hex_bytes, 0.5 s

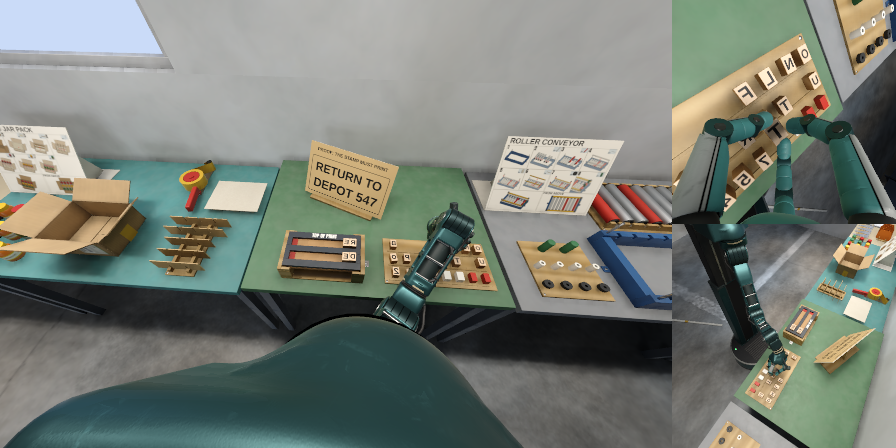R 379 639 364, 54 84 -4, 36 -27 -89, 23, tips 0 -24 152, 10 6 147, -21 12 152. Base. Camera 1554, 0 81 59, 100 0 0

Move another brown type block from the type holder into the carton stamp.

43C5BC3E1800800800F08800800800800800800800800800800800800
